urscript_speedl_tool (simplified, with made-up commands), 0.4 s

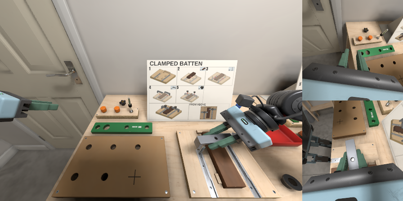R 189 307 164, -71 71 -6, -9 -1 100, 25. L -350 238 255, 25 71 66, 93 0 -36, 24. Base. Head 0 40. Camera 422, 0 64 77, 100 0 0

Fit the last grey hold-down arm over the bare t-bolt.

right: speedl(in_tool([0.006, -0.002, 0.057, -0.07, -0.01, 0.09]), a=5)
right: rq_move(255)
left: speedl(in_tool([0.000, 0.000, 0.000, 0.00, 0.00, 0.00]), a=5)
left: rq_move(199)
set_base([0.000, 0.000, 0.000])
set_head([0.00, 0.00])
